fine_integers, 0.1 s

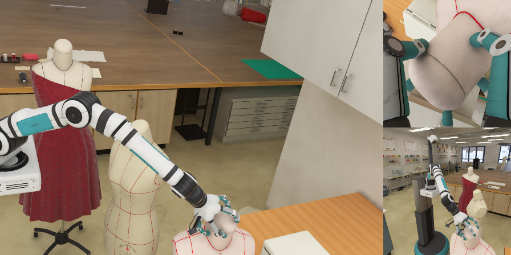R 736 -457 1215, 69 -5 -73, 30 93 22, 100, tips 0 -55 146, 60 -20 146, 36 51 147, -33 47 146, -57 -18 146. Camera 45 -1356 2149, 43 78 -46, 90 -41 15
73558,-45722,121520,4668,23416,1235,10035,0,-5476,14620,6017,-1967,14647,3551,5097,14675,-3335,4701,14637,-5660,-1829,14618

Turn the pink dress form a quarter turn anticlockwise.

73765,-45979,121495,2548,23644,1965,8556,0,-2703,13866,2235,-719,13847,1629,1415,13672,-1046,1302,13434,-1854,-585,13549
